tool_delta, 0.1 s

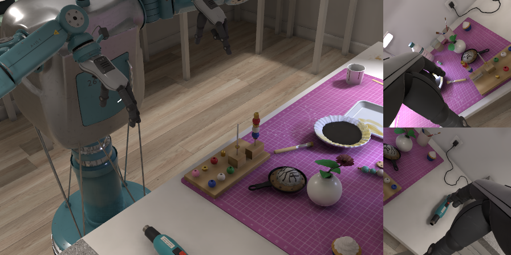R -194 549 867, 0 100 0, 75 0 -67, 96, tips 15 -12 123, 21 106 124, 4 106 125. L 40 525 1162, 0 100 0, -75 0 67, 71, tips 15 12 123, 16 -105 124, 6 -43 79. Camera 828, -2 57 82, 100 4 0

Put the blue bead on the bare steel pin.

R500500500 L500500500500500500501t500500500i500501500m500500495
